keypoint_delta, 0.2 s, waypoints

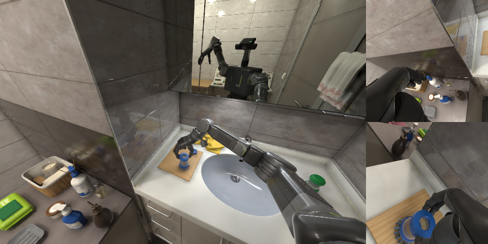R 8 518 486, 0 100 1, -100 0 2, 45, tips 14 16 124, 24 77 125, 6 76 125, -10 40 61, -20 39 56. L -321 136 99, 0 100 0, 32 0 -95, 96, tips 15 12 123, 21 -106 124, 4 -106 125, -13 -107 122, -28 -104 102. Base. Head -18 31. Camera 615, 0 52 85, 100 0 0

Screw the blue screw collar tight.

R502505501479501475520501518t504530493i498485497m500485496r500500497l500500499 L500500500 B500500500 E501500
